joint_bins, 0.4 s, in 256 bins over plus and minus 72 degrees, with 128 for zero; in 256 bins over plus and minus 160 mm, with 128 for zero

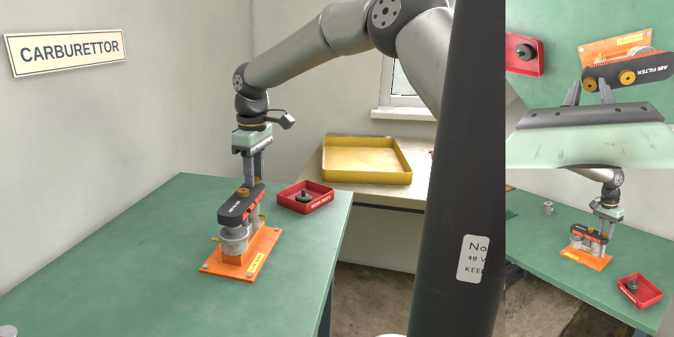R joints -39 45 20 71 -16 66 -22, 444 489 147, 0 0 -100, -99 13 0, 33. Torso joints 488. Camera -312 202 482, 87 33 -36, 35 -94 -3

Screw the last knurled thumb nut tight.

137 131 145 128 114 131 55 77 128
